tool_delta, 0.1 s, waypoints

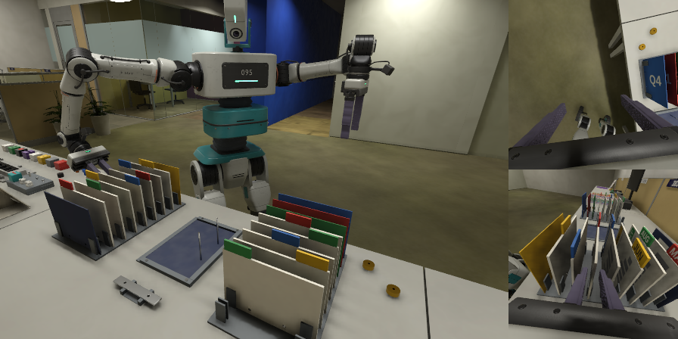R -500 412 865, 75 53 -40, -48 0 -88, 27. L 326 211 878, 0 100 0, -53 0 -85, 128. Base. Camera 512, 0 38 93, 100 -1 0

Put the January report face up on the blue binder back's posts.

R500500499500500500473 L500500500499500501500 B500500500
